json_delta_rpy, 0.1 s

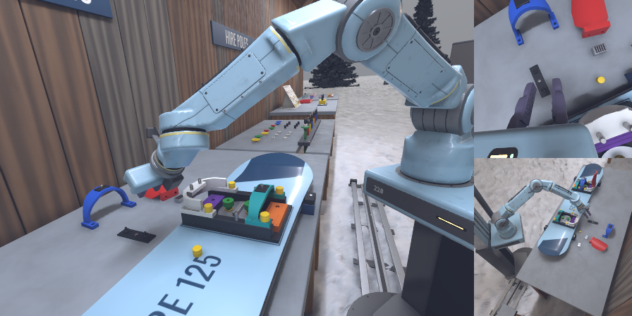R 771 -113 113, 40 -58 -70, -82 -57 0, 28. Base. Camera 715 425 325, -25 -92 -30, -96 28 -7

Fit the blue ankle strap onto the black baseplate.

{"arm": {"position": {"x": 10.3, "y": -20.6, "z": -2.0}, "rotation": {"roll": -0.2, "pitch": 0.0, "yaw": 1.6}}}
